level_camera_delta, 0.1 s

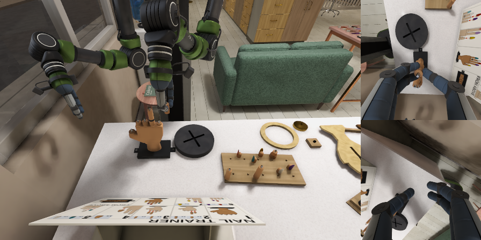R -393 411 483, 12 98 -17, -55 21 81, 25, tips 0 -22 146, 12 21 147, -12 21 147. L -55 332 414, 2 100 6, -12 7 -99, 3, tips 0 10 143, 12 -10 146, -12 -10 146. Camera 584, -2 69 72, 100 3 0

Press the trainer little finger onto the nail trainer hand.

R500500500500500500501t500500500i500500500m500500500 L467501514501506501497t500474485i500524487m500523488
